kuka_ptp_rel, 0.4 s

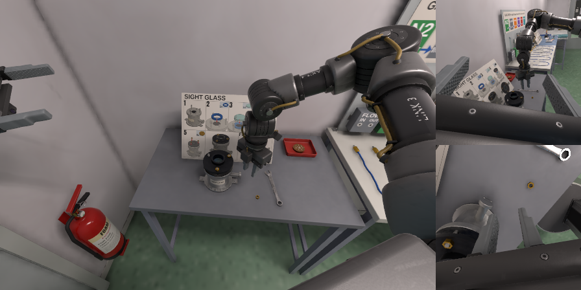R joints 109 36 -125 113 -63 6 55, 483 -279 126, 0 0 -100, -95 -32 0, 30. L joints 64 41 -23 93 -63 41 -131, 554 180 476, 0 -100 4, -94 -1 -34, 110. Torso joints 759. Base. Camera 128 -29 641, 69 -25 -68, -34 -94 0

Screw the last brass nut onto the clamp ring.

R: PTP_REL {A1 -9.14, A2 4.79, A3 1.11, A4 3.45, A5 0.33, A6 -10.16, A7 -38.96}
L: PTP_REL {A1 0.48, A2 -0.09, A3 -0.03, A4 -0.20, A5 -0.13, A6 -0.02, A7 0.25}
SET_torso({t1 -3.4})
